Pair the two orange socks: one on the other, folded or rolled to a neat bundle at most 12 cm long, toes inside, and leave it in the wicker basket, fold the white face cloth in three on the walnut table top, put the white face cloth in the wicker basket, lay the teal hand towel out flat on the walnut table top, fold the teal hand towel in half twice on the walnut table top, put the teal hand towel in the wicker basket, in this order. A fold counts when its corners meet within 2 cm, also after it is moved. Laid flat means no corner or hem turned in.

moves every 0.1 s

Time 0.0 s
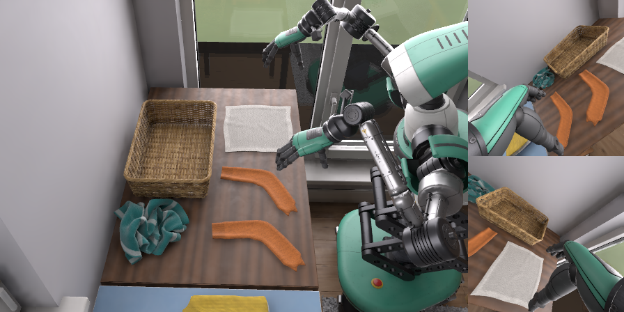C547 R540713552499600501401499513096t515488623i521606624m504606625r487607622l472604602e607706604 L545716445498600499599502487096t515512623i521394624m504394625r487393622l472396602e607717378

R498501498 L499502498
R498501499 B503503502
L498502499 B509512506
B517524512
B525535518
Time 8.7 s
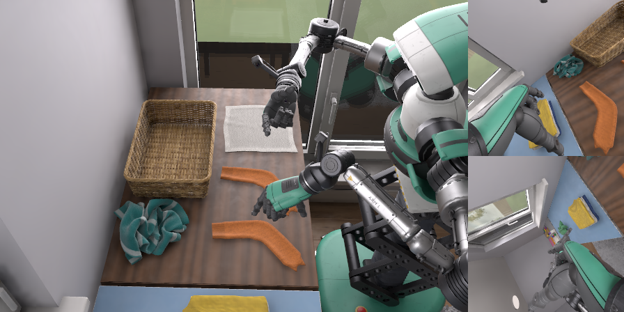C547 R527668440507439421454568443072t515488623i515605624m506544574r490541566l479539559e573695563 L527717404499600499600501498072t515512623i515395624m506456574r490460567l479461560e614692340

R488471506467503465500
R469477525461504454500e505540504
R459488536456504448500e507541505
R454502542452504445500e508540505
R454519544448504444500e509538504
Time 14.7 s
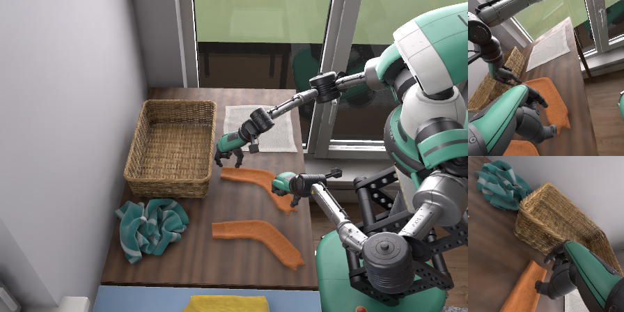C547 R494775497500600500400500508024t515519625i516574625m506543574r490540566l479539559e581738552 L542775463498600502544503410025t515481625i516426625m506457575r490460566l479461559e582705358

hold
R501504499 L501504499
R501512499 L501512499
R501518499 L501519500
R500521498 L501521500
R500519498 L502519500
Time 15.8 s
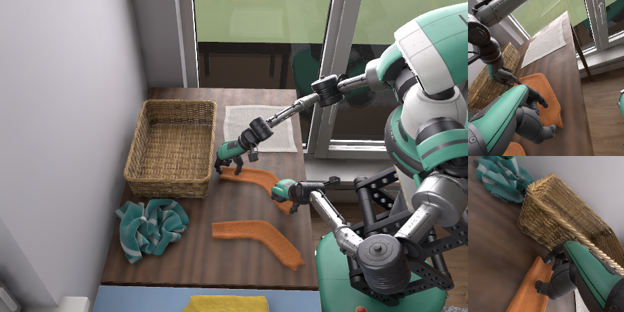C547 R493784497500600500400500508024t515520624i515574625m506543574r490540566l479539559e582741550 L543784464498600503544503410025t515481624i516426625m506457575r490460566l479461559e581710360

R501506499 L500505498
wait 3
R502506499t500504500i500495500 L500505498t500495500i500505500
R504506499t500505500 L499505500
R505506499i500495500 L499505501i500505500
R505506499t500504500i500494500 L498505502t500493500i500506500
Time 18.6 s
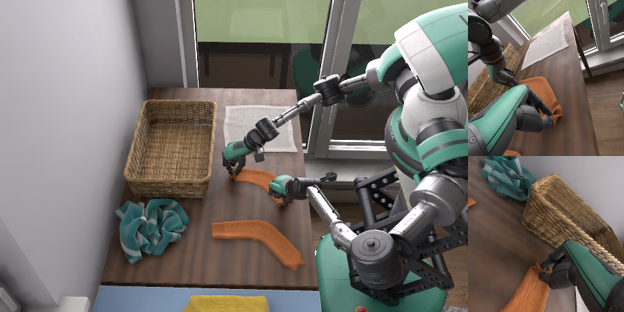C547 R498784497500600500400500508000t515539625i519552626m506544572r491540563l479540557e584742552 L541784468498600503544503410000t514463626i517449626m506456574r490460565l479461559e578711363

Rm500500497r500500497l501501498 Lt502478492i503520492m500500497l501500497
Rm500500497l501501498 Lm500500497r500500497
R502502500m500500497r500500497l500501498 L501501498m500500497r500500497l501499497
R503495500t503520493m500500497r499500497l500500498 L502495498t503476492i504519492m500500497
R505483499m500500497l500500498 L504482498m500500497r500500497l500500498
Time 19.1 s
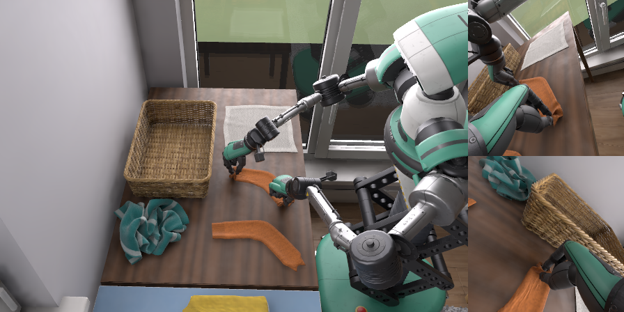C547 R498784497500600500400500509000t513539625i516552626m506544567r490540559l479541554e584742553 L541784468498600502544503410000t514463626i517450625m506456569r490460561l479460555e578711363

R508470497m500500497r500501497l500500498 L508470497m500500497l500500498
R508468491501499500500m500500497r500501498l500501498 L509469492501499500500m500500497r500499497l500500498
R504474482500498500500 L506474484501498500500m500500497l500499498
R499484470500497500500m500501498r500501499l500501499 L502484474501497500500t503477491m500500497
R495493460501496500500 L499494465501496500500m500499498r499499498l500499499
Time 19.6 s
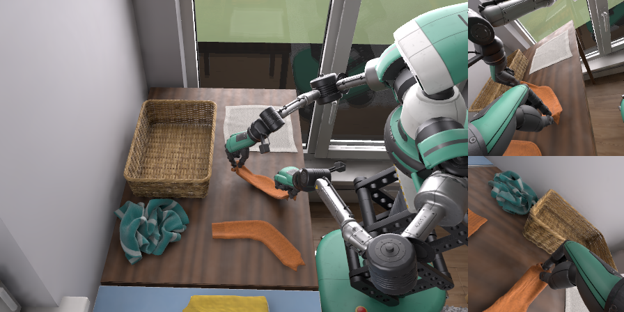C547 R500770490500600500400500506000t513539625i516552626m506544563r490541557l478541552e580740550 L544769462497600503547504412000t514462626i517449625m506456565r491459558l479460552e584705355

R493499454501496501500r500502499 L498499460502496500500m500499498l500499499
R492501452500496501500e486495475 L499501459502496500500
R492501452500496501500 L499501458501495500500r500498499l500499499
R492500453500496501500 L498501458501495501500
R493500453500496501500 L498501458502496501500
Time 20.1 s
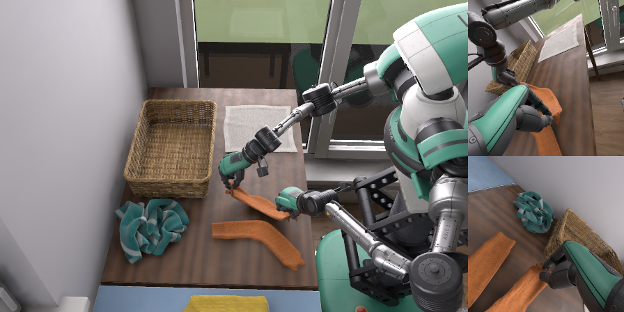C547 R496769465499600501400499498000t513539625i516552626m506545563r490543556l478542551e572737530 L542769441496600506554507416000t514463626i517450625m506455563r490457556l478458551e603703344

R493501453500496501500 L498502458502496500500
R492503455500496502500 L498504459501496500500
R493506458499496502500 L498506462501496500500
R495512467499497501500e496492484 L498512470501497500500
R497519477e496492494 L498519478
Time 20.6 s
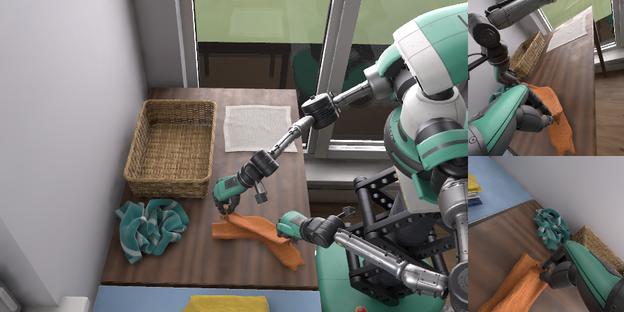C547 R493771443497600500400497491000t513539625i516552626m506545563r490543556l478542551e570732511 L541771422494599509560510421000t514463626i517450625m506455563r490457556l478458551e618701339

R499523487e497495502 L499524485
R501523493e498498507 L499523491500500500500
R503518495e498499510 L500518494
R504512497500499500500e498500511 L500512495
R503507498e499500512 L500506496500500500500
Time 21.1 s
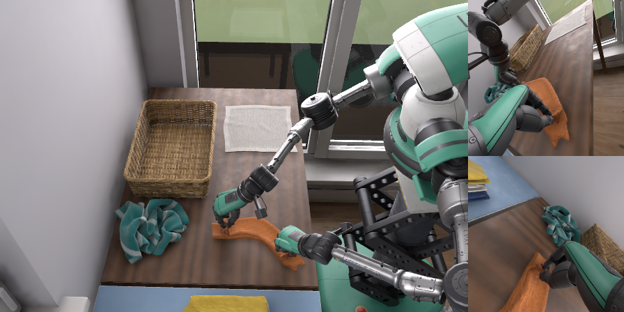C547 R493781439497600500400497491000t513539625i516552626m506545563r490543556l478542551e569730509 L540781418494599508561510421000t514463626i517450625m506455563r490457556l478458551e617703339

hold
L501502497
hold
hold
hold
R499501499t503518493i503482493 L501501496t502478492i503518492
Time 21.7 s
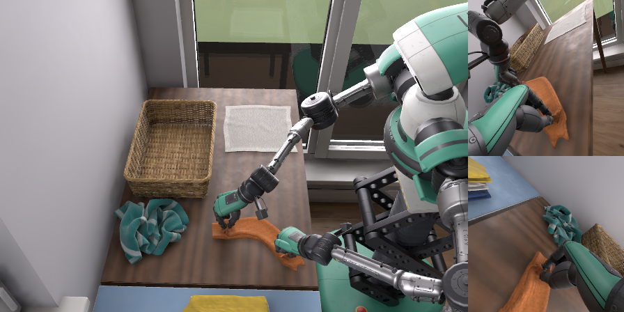C547 R493782439497600500401497490000t513539625i516552626m506545563r490543556l478542551e569730509 L540781418494600508561510421000t514463626i517450625m506455563r490457556l478458551e617703339

R497501499t502507497i501494497m500499503r499499502l500500501e497496509 L502501494t502490496i501506497m500500503r500501502l501501502
R497501498t501490500i498514501m500500506r500497505l501498506e495493509 L503501493t501508499i499487501m500502507r500501505l501502505
R497501498t501481500i497517500m500498509r500499507l501498507e496494508 L504501493t500519499i497478500m500501507r500503509l501503506
R497501498t502478500i498521500m500499506r500499505l501498506e496495508 L504501494t501520499i498476500m500500505l501502507
R496501499t500486500i499514499m500500503l500499504e496494508 L503501494t500514499i499485499m500500503l500501504
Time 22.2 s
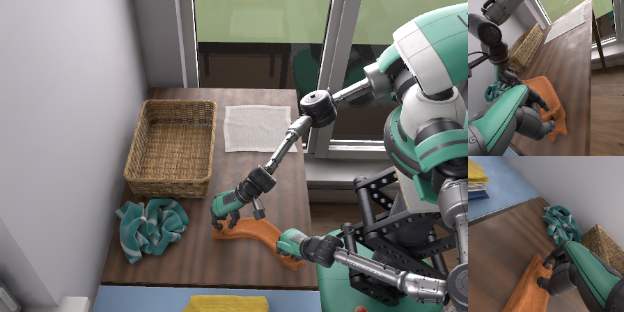C547 R491782439497600500401497490016t515524625i516567626m506543571r490541562l479540558e567727508 L541781416494599508561510421018t515476625i515431626m506457570r490460564l479461557e619702339

R496501499m500500502r500500502l500500502e497495508 L503501494t500505500m500500502r500500502l500500503
R496500499t499500500i500502500m500500502r500500502l500500501e497495507 L503501494m500500504r500500501
R497501499t500501500m500500503r500500502e497495507 L503501494r500500501
R497501499r500500502e497495508 L503501494t500499500
R498501498e497497508 L502501495
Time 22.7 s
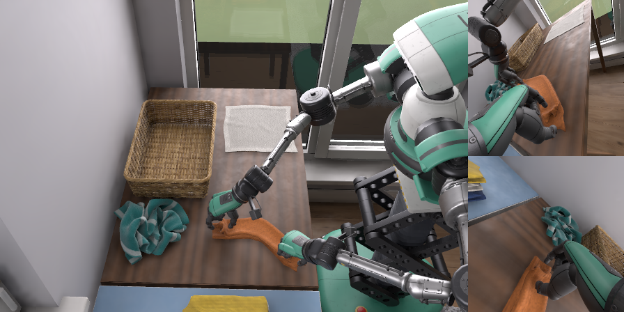C547 R489781439497600500401497490025t515519624i515575626m506543574r490541565l479539560e567724507 L543781415494600508561510421026t515481625i515425625m506456574r490460566l479461560e621702339

Rr500499501
hold
hold
R501493500 L501494497
R502485501e494492519 L501486497
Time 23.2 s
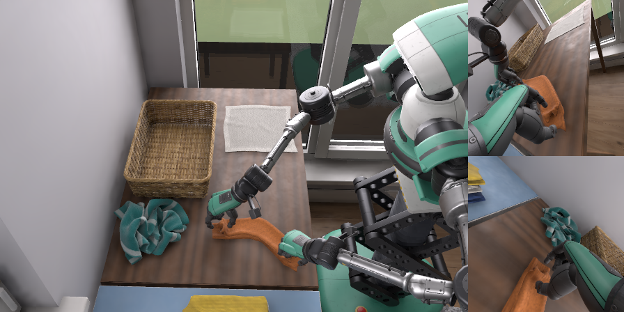C547 R489779439497600500401497490024t515519624i515575626m506543574r490540566l479539560e566723507 L543779414494600508561510421025t515481624i515425625m506456574r490460566l479461560e621702339

R505477508500496501500e492490532 L501482497
R510473516500492501500 L501482497
R514472526500488500500 L501487498
R519476533499485500500 L501495498499501499500
R520478538499483501500 L500500498
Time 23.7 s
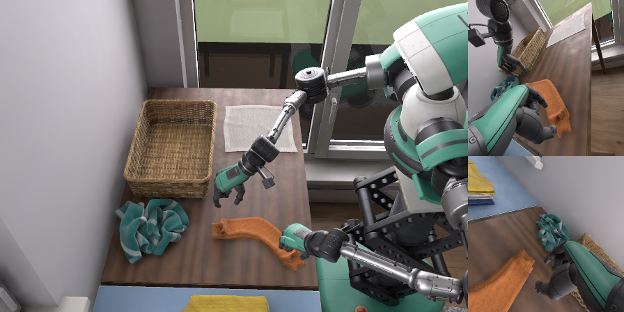C547 R495765451495600498404495471024t515519624i515575626m506543574r490540566l479539560e564719528 L543772415495600507560509421025t515481624i515425625m506456574r490460566l479461560e624700338

R521478539500482501500e513492568 L500501498
R522478539500481500500e518489564 L501501498500500499500
R522478539499481500500e522490560 L501500498
R522478539499482500500e526490556 L500500498499500500500
R522479538500482500500 L501501499
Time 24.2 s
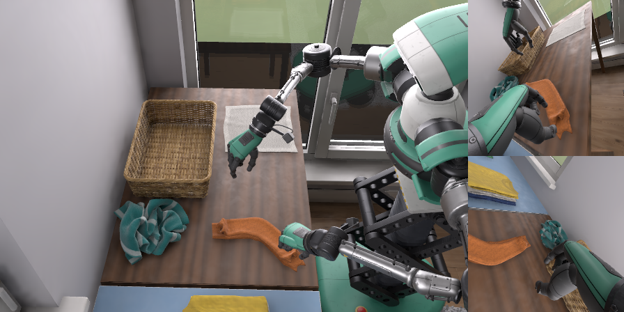C547 R506754473494600495419492442024t515519624i515575626m506543574r490540566l479539560e571714557 L543772415495600506561508421025t515481624i515425625m506456574r490460566l479461560e624701338

R520478536500482501500
R519481534499483500500 L501501498500501499500
R515485526499487500500
R510490516500492500500
R505496507500496500500
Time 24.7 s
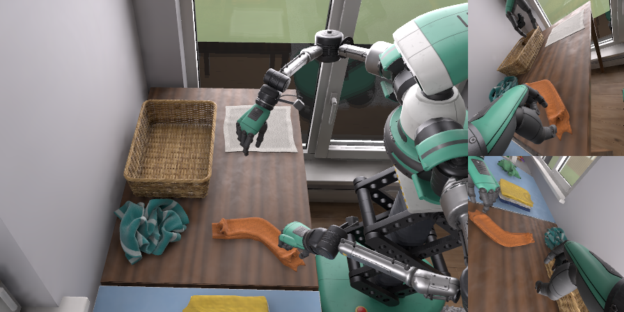C547 R513745488493600493434491425024t515519624i515575626m506543574r490540566l479539560e582710573 L543772415496600506560507421025t515481624i515425625m506456574r490460566l479461560e623701338

hold
hold
L501508497499500500500t500503500i500498501
L501516497
L501519496
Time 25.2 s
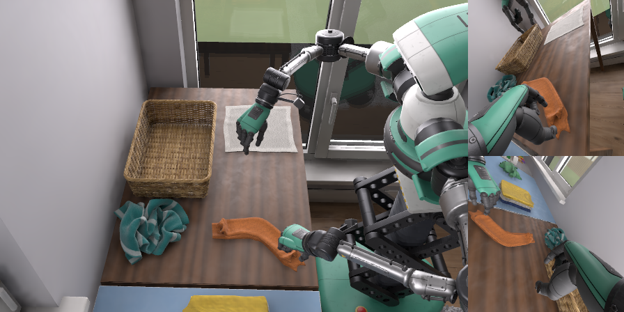C547 R513745488493600493435490425024t515519624i515575626m506543574r490540566l479539560e583710573 L543776415496600505561506421029t515483624i515423626m506456574r490460566l479461560e622701338

L501518496
L501511497500500500500
hold
hold
L501501497
L501502497
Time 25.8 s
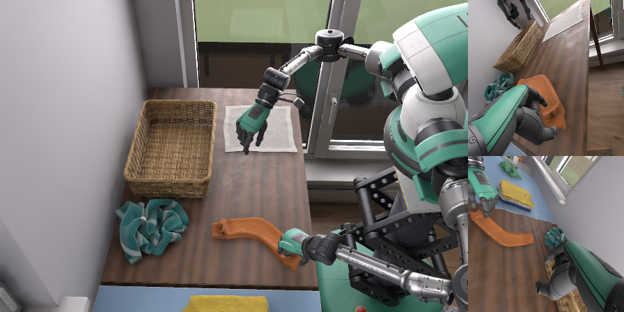C547 R513745488493600493435490425024t515519624i515575626m506543574r490540566l479539560e583710573 L543780415496600504561506421029t515483624i515423626m506456574r490460566l479461560e620702339

L501506497
L501509497
L501511497
L501511497
L501509497
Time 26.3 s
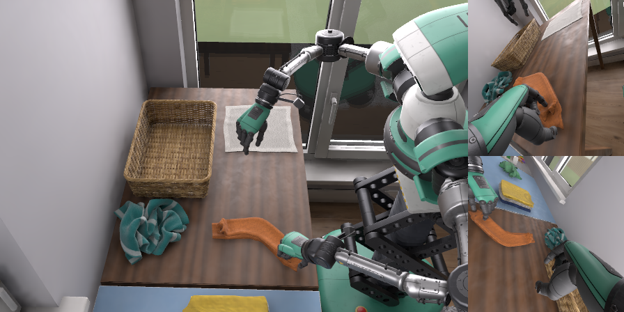C547 R513745488493600493435490425024t515519624i515575626m506543574r490540566l479539560e583710573 L543784414496600504561506421029t515483624i515423626m506456574r490460566l479461560e619703339

L500506497
L500505497
Li500500499
Li500499499
hold
hold
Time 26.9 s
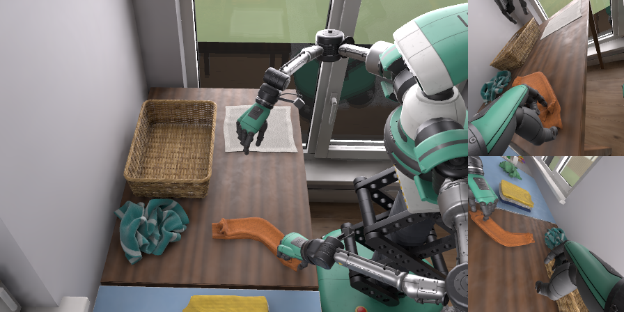C547 R513745488493600493435490425024t515519624i515575626m506543574r490540566l479539560e583710573 L543784415496600504561506421030t515484624i515423625m506456574r490460566l479461560e618703339

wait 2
Lt500497500i500502500
L500505498t500495500i500504500
L499504499i500504501
L498504500i500504501
L497504501i500504500
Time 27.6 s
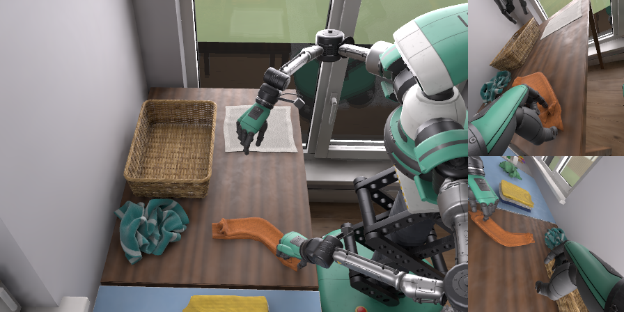C547 R513745488493600493435490425024t515519624i515575626m506543574r490540566l479539560e583710573 L542784415496600504561505421027t515484624i515427626m506456574r490460566l479461560e617703339

L498504501t500495500i500505500
L498504500t500495500i500505500
L498504500
L498505501t500494500i500505500
L498504501t500494500i500505500
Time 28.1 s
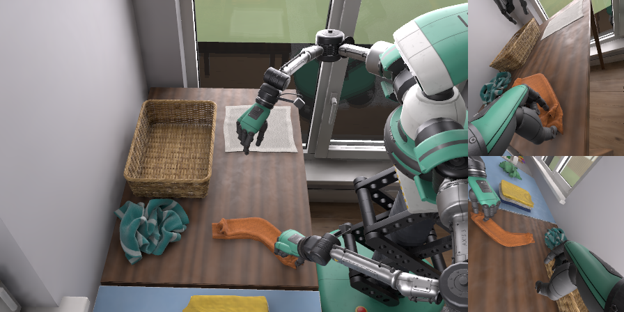C547 R513745488493600493435490425024t515519624i515575626m506543574r490540566l479539560e583710573 L541784417496600504561506421022t515483625i515435625m506456574r490460566l479461560e615704340

L498504501t500493500i500504500
L498504501t500493499i500504500
L498504500t500492499i500504500
L499504499i500504500
Lt500494500i500503501
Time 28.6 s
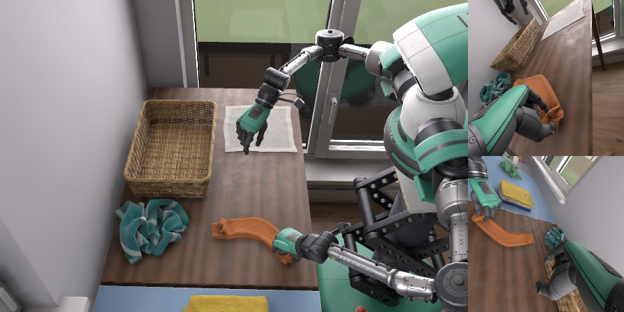C547 R513745488493600493435490425024t515519624i515575626m506543574r490540566l479539560e583710573 L540784419496600504561506421010t515474624i516443625m506456574r490460566l479461560e614704340

L501504497t500496500i500503500
Lt500496500i500504500
L501504496500500499500t500495500i500505500
Lt500495500
Lt500495500i501506499
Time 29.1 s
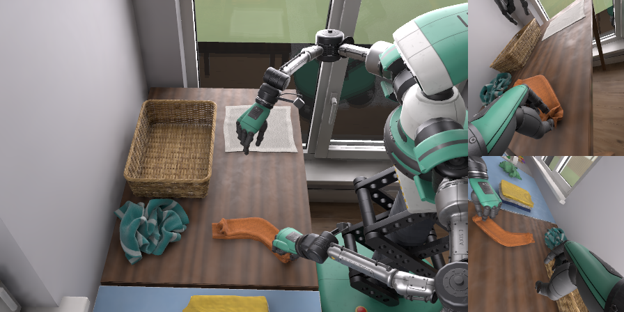C547 R513745488493600493435490425024t515519624i515575626m506543574r490540566l479539560e583710573 L539784419496600505561506421002t515468624i516446626m506456574r490460566l479461560e614704340

Lt500495500i501507498
L502505496t500495500
Lt500494500i500501500
Lt500493500
Lt501492500
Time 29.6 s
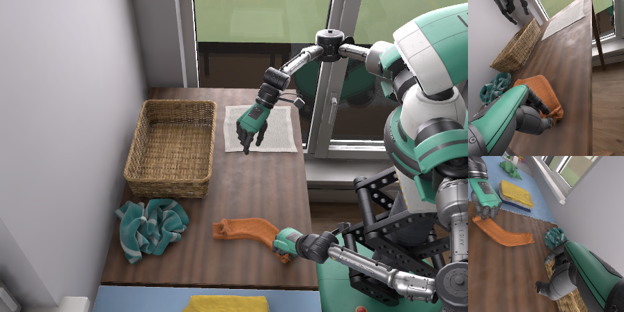C547 R513745488493600493435490425024t515519624i515575626m506543574r490540566l479539560e583710573 L540784419496600505561506421000t514465626i516448626m506456574r490460566l479461560e614704340

L501505497t501491499
Lt501491497i501507498
Lt502484495i503514495m500500497r500500498l500499498
L499500498500499500500t503478492i504520492r500500497l501500497
L498498498500496499500i504520491m500500497
L494493501500493499500m500500497r500500497l501499497
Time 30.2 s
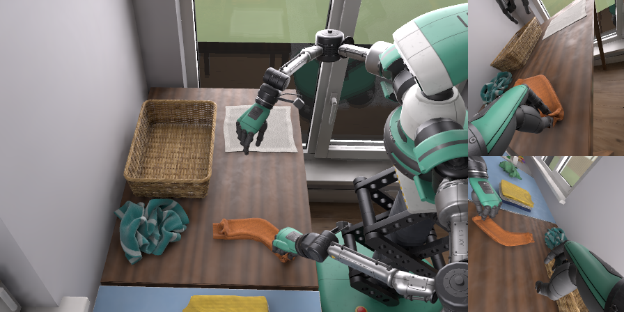C547 R513745488494600493435490425024t515519624i515575626m506543574r490540566l479539560e583710573 L539784419497600504563505423000t514464626i517448626m506456572r490460563l479461557e614704340

L490485504499489498500m500500497r500500497l501500497
L484480508499486498500t503478492m500500497
L478479511499484498500i504521491m500500497r500500497l500500498
L474482513499484498500m500500497l500500498
L471486514499485498500m500500497r500499497l500500498
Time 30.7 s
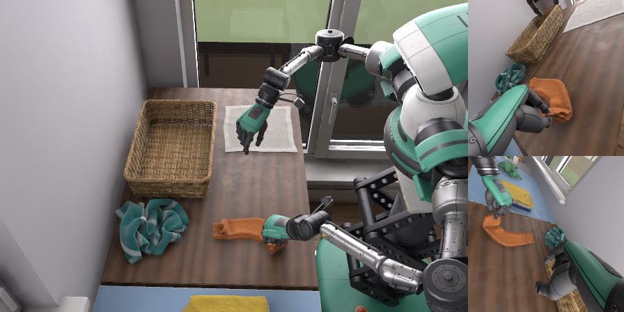C547 R513745488493600493435490425024t515519624i515575626m506543574r490540566l479539560e583710573 L530774424500600502581501441000t514463625i516448626m506456567r490460559l479460554e606704343

L469490515499485498500m500500497l500499498
L468493517499486498500m500500497
L468498517499486498500m500499498r499499498e451502532
L468502517499485498500l500499499
L469506516499485499500m500499499r499499499
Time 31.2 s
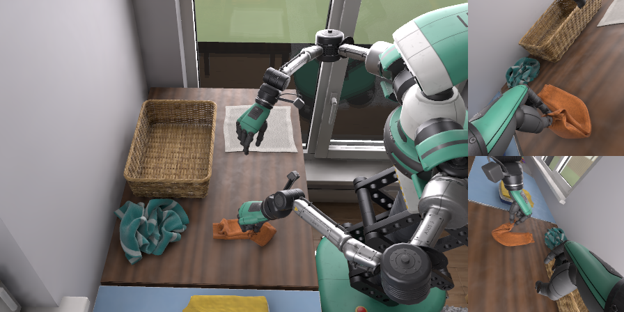C547 R513745488493600493435490425024t515519624i515575626m506543574r490540566l479539560e583710573 L512771433504600500593496465000t513463625i517448626m506455563r490459557l479459552e587706353

L472511515499484499500r500498499l500499499
L476515512499484498500
L482518509499484498500
L488518506499486499500
L493514503499490499500
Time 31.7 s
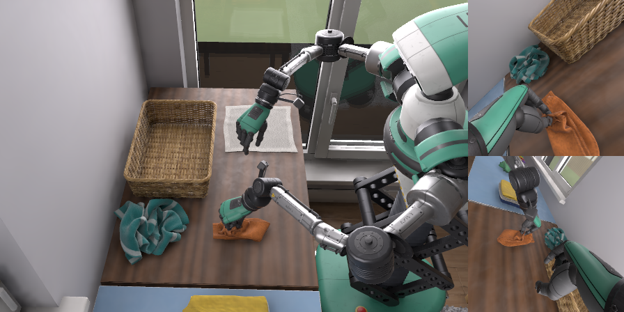C547 R513745488493600493435490425024t515519624i515575626m506543574r490540566l479539560e583710573 L500778440508600500599492493000t513463625i517448626m506455563r490457556l478458551e575711366

L497509501499495500500
L500504499
L502502498500500500500
hold
hold
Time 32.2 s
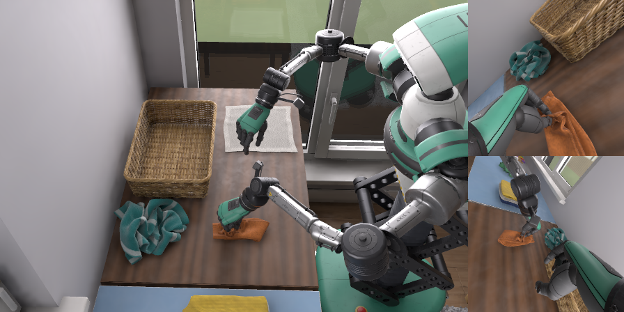C547 R513745488493600493435490425024t515519624i515575626m506543574r490540566l479539560e583710573 L499780440509600500600491497000t512463625i517448626m506455563r490457556l478458551e573712368

hold
L501500499t504485495i502513495m500501502r500501502l500501501
Lt503499498i500497499m500501506r500502506l501501503
Lt503510499i499485500m500501510r500502505l500501505
Lt503512499i498480500m500501509r500502508l500501505
Lt502513500i499483500m500500506r500501505l500501503
Lt500506500i499494500r500501504l500500502
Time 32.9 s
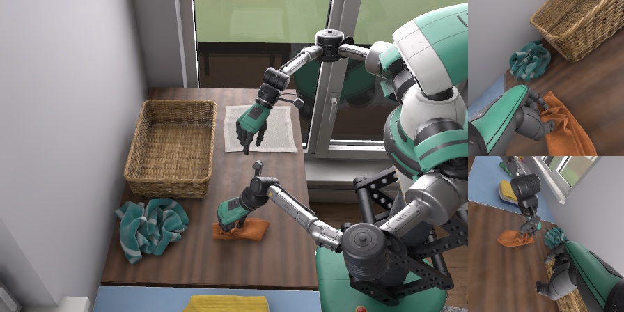C547 R513745488493600493435490425024t515519624i515575626m506543574r490540566l479539560e583710573 L499780440509600500600491497015t515473624i515431626m506457573r490460564l478460556e573712368

Li500501500r500500502l500500502
hold
L501501498
Ll501501502
L501495498
L501487499
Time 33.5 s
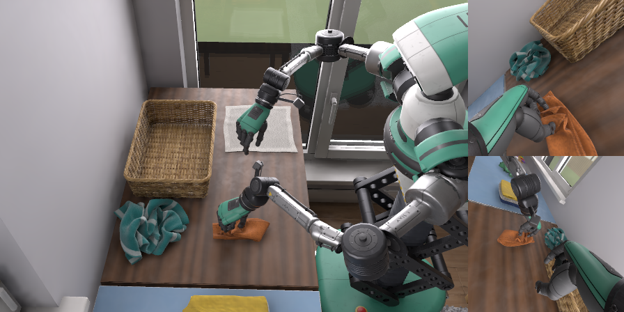C547 R513745488493600493435490425024t515519624i515575626m506543574r490540566l479539560e583710573 L499779440509600500600491497017t515475624i515431626m506456574r490460566l479461559e574712368

L503478499500501501500e491489510
L506474498500503501500
L511478499501506503500
L516487499502510504500
L520495498502513505500
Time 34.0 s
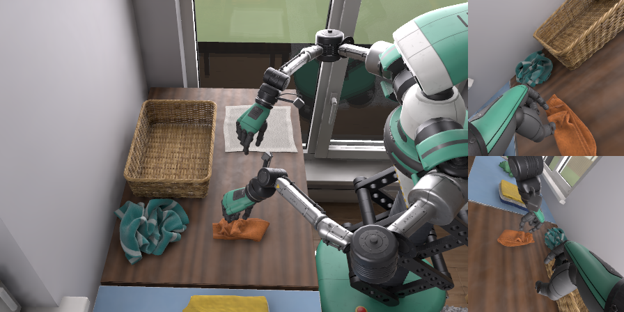C547 R513745488493600493435490425024t515519624i515575626m506543574r490540566l479539560e583710573 L503768441505600500599495488017t515475624i515431626m506456574r490460566l479461560e577707363

L522500498502514506500
L524503499503515506500
L524503499503515506500
L524503498503515506500
L524502498502515506500
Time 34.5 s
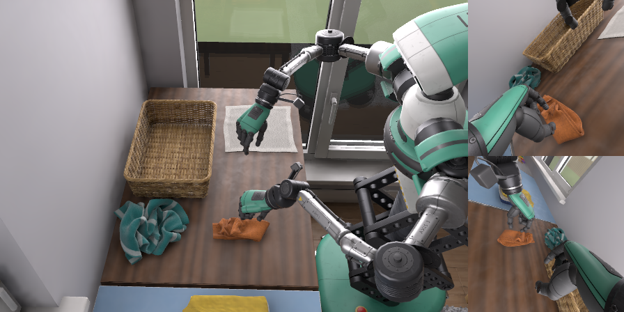C547 R513745488494600493435490425024t515519624i515575626m506543574r490540566l479539560e583710573 L514768441493600505592508462017t515475624i515431626m506456574r490460566l479461560e588708353

L523502498502515506500
L521502498502513505500
L516502498502510504500e498498501
L511502499502507503500
L506502499501504501500
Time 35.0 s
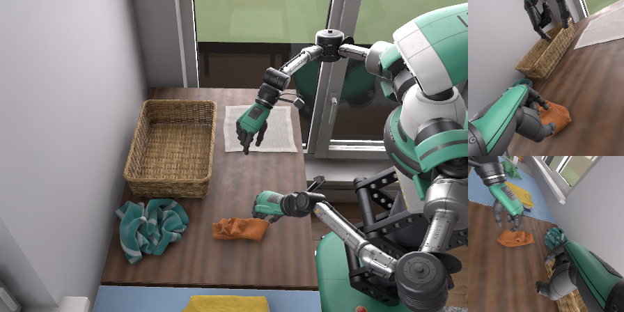C547 R513745488493600493435490425024t515519624i515575626m506543574r490540566l479539560e583710573 L523769441486599510581517444017t515475624i515431626m506456574r490460566l479461560e596707347

hold
hold
L496509495t500502500i500498500
L492516492t500504500i500495500
L491519491t500504500
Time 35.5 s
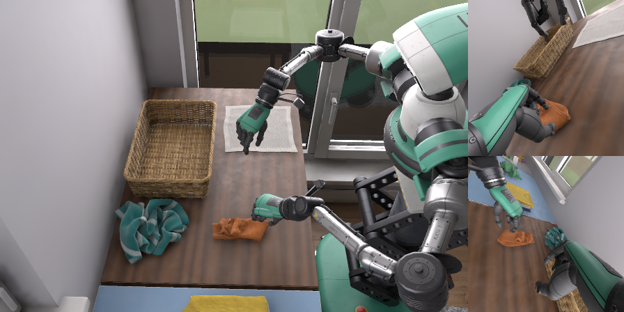C547 R513745488493600493435490425024t515519624i515575626m506543574r490540566l479539560e583710573 L522772440486599510580517443019t515477624i515430626m506456574r490460566l479461560e596708348

L491518491
L495512494
hold
hold
hold
L501502498
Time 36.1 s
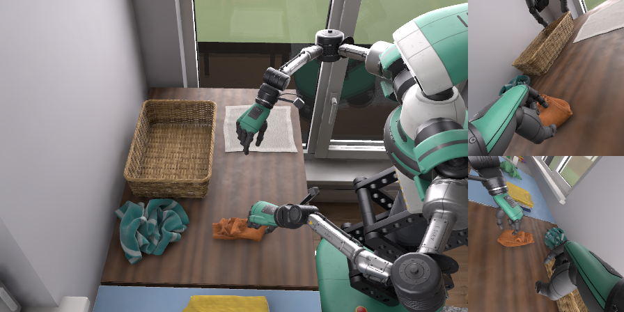C547 R513745488493600493435490425024t515519624i515575626m506543574r490540566l479539560e583710573 L519777438486599510580517443023t515479624i515426626m506456574r490460566l479461560e595709348

L501507498
L501513498
L501516499
L501515499
L501511500
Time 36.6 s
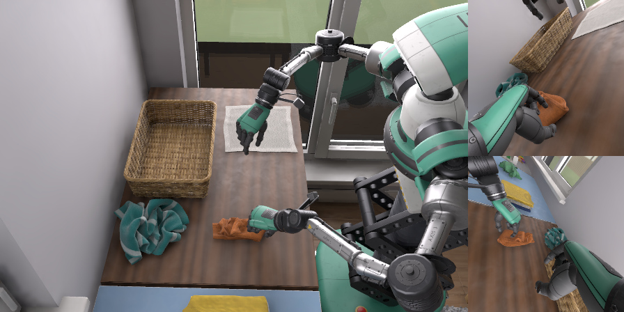C547 R513745488493600493435490425024t515519624i515575626m506543574r490540566l479539560e583710573 L520782438486599510580517443023t515479624i515426626m506456574r490460566l479461560e595712349

L500507499
L500505499
L501505498
hold
hold
hold
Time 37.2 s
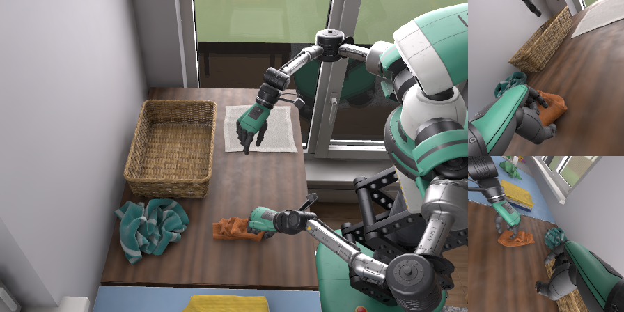C547 R513745488493600493435490425024t515519624i515575626m506543574r490540566l479539560e583710573 L519784438486599510580517443023t515479624i515427625m506456574r490460566l479461560e594712350

hold
L501505498i499501499
hold
Lt500501501
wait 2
L500506498t500496500i500503500
L500506499t500495500i500503501
L499505499t500494500
L498505500i500504500
L498504500t500494500i500506500
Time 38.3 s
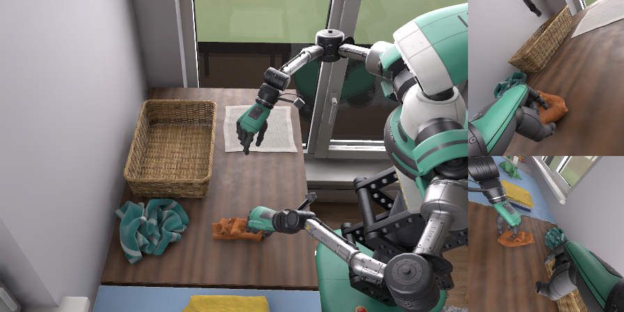C547 R513745488493600493435490425024t515519624i515575626m506543574r490540566l479539560e583710573 L519784439486599510580517443018t515476625i515431625m506456574r490460566l479461560e593712350

L498504500t500494500i500506500
L498504500t500494500i500505500
L499504500t500494500i501506500
L499504500t500494500i501506500
L498504500t500494500i501506500
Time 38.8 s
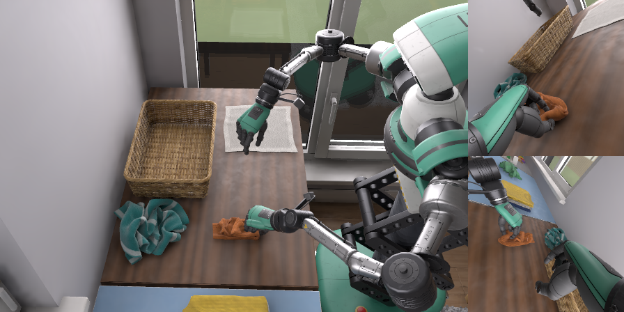C547 R513745488493600493435490425024t515519624i515575626m506543574r490540566l479539560e583710573 L517784440486598510580517443006t515468625i515439626m506456574r490460566l479461560e592713351

L499504500t500494500i501507500
Lt500493499i501507499
L501505499t500493499i501507499
Lt500493499i501507499
L502505498t499493499i500503499
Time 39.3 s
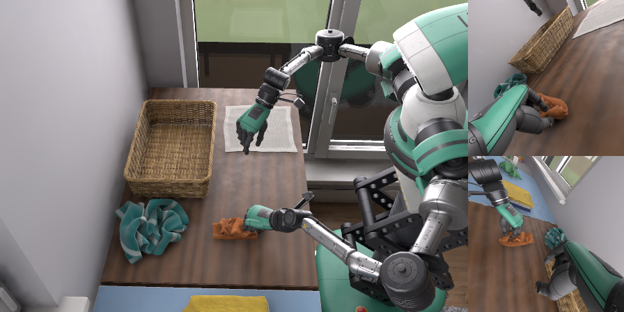C547 R513745488493600493435490425024t515519624i515575626m506543574r490540566l479539560e583710573 L516784440485598510580518443000t515464625i516443627m506456574r490460566l479461560e592713351

Lt500493498i501507498
Lt501486495i503515495m500500498r500500498l500500498
Lt502480492i504521492m500500497r500500497l501500497
Lt502480492i504522491m500500497
Lm500500497r500500497l501499497
Lm500500497r500500497
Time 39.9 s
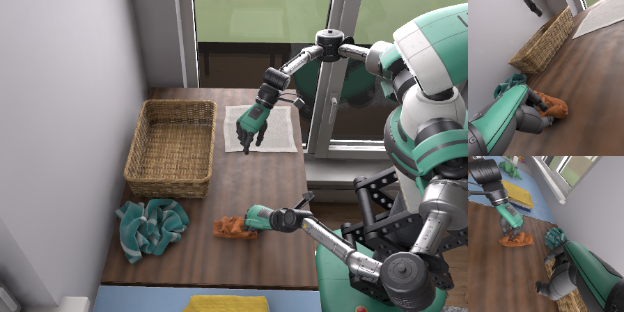C547 R513745488493600493435490425024t515519624i515575626m506543574r490540566l479539560e583710573 L517784440485598511580518443000t515462625i516444626m506456570r490460563l479460556e592713351

Lm500500497l500500498
Li504521492m500500497r500500497l500500498
Lm500500497l500500498
Lm500500497r500500497l500499498
L502500499500499500500m500500497r500499497l500499498
L506498498499497499500m500500497
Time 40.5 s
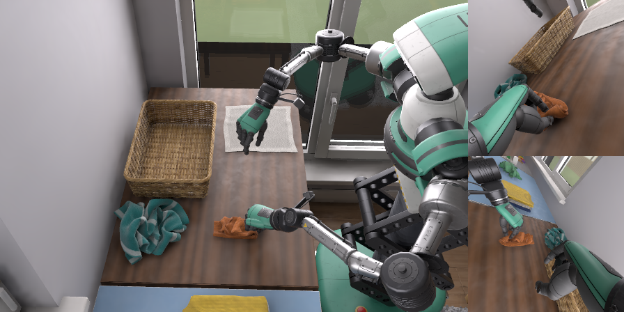C547 R513745488493600493435490425024t515519624i515575626m506543574r490540566l479539560e583710573 L517783440485598510581518444000t515462625i516444626m506456565r490460558l479459552e592713351

L510495498499494498500m500499498
L512486499498490497500m500499498r499499499l500499499
L509478501497487496500
L499474501497485494500r499499499
L490477500497485493500r500498499
